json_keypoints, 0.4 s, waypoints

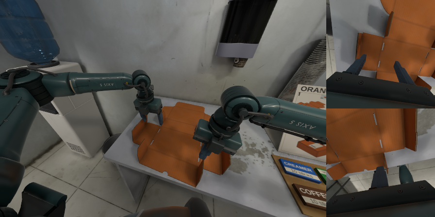R 346 -53 112, -3 15 -99, -14 -98 -15, 0. L 480 171 97, 10 -12 -99, -14 -98 11, 79. Base. Head 15 35. Camera 114 22 446, 79 21 -58, 26 -97 0
{"right": {"points": [349.7, -71.2, 230.5, 347.7, -43.2, 113.4, 344.8, -62.7, 110.5]}, "left": {"points": [468.6, 185.9, 215.5, 473.3, 122.5, 102.3, 487.2, 220.0, 91.7]}, "base": [0.0, 0.0, 0.000], "head": [0.259, 0.617]}

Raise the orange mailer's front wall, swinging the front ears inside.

{"right": {"points": [280.2, -41.1, 222.5, 271.0, -29.1, 103.1, 268.2, -48.9, 103.0]}, "left": {"points": [463.1, 170.0, 167.6, 474.7, 108.5, 48.9, 491.0, 227.5, 49.6]}, "base": [-0.1, 0.0, 0.000]}
